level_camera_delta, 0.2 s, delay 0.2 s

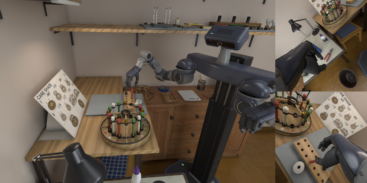R -21 473 1056, 0 100 -1, -84 -1 -55, 28, tips 15 25 124, 23 68 126, 6 68 125, -10 40 66, -22 39 59. L 447 407 504, 0 100 1, 100 0 -6, 7, tips 15 -31 125, 15 -62 125, 6 -44 74, -10 -41 66, -21 -39 59. Base. Camera 639, 1 44 90, 100 -3 0

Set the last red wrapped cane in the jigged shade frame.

R494512526501501500500t500500500i500500500m500500500r500500499l500500500 L500500500500500500499t500500500i499500500m500500500r500500500l500500500
